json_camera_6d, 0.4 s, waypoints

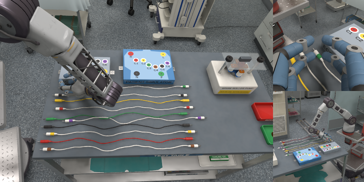R -303 -40 827, -82 -20 54, 50 -72 49, 13, tips 18 -15 146, 18 14 147, -18 14 147, -18 -14 147. Base. Camera 767, 8 -54 -84
{"arm": {"position": [-0.303, -0.040, 0.827], "rotation": [-0.291, -0.669, -0.683, 0.496, -0.717, 0.491], "gripper": 0.013, "thumb": [0.018, -0.015, 0.146], "index": [0.018, 0.014, 0.147], "middle": [-0.018, 0.014, 0.147], "ring": [-0.018, -0.014, 0.147]}, "base": [0.000, 0.000, 0.000]}

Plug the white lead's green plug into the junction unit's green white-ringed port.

{"arm": {"position": [-0.316, -0.021, 0.874], "rotation": [-0.247, -0.676, -0.694, 0.485, -0.706, 0.516], "gripper": 0.013, "thumb": [0.018, -0.015, 0.147], "index": [0.018, 0.015, 0.147], "middle": [-0.018, 0.015, 0.147], "ring": [-0.018, -0.015, 0.147]}, "base": [0.000, 0.000, 0.000]}
